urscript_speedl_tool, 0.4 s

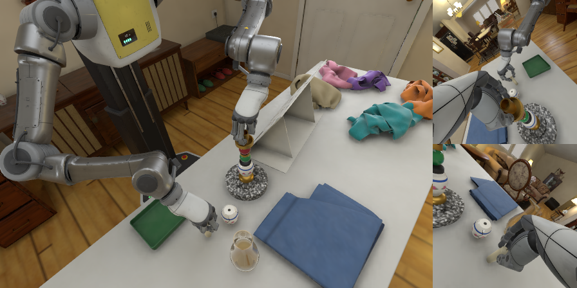R -113 627 302, 0 100 0, 90 0 -43, 14, tips 16 33 134, 25 62 135, 6 64 135, -11 47 61. L 30 459 496, 1 100 2, 50 -2 86, 32, tips 15 -26 134, 25 -75 135, 6 -75 135, -11 -45 61. Camera 1492, -9 70 71, 99 12 0

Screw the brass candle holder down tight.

speedl(in_tool([0.000, 0.001, 0.001, 0.00, 0.00, 0.00]), a=5) # right
rq_move(255) # right
set_thumb([0.000, 0.000, 0.000]) # right
set_index([0.000, 0.000, 0.000]) # right
set_middle([0.000, 0.000, 0.000]) # right
set_ring([0.000, 0.000, 0.000]) # right
speedl(in_tool([0.003, 0.000, -0.001, 0.00, 0.01, -1.70]), a=5) # left
rq_move(172) # left
set_thumb([0.000, 0.000, 0.000]) # left
set_index([0.000, 0.000, 0.000]) # left
set_middle([0.000, 0.000, 0.000]) # left
set_ring([0.000, 0.004, 0.021]) # left
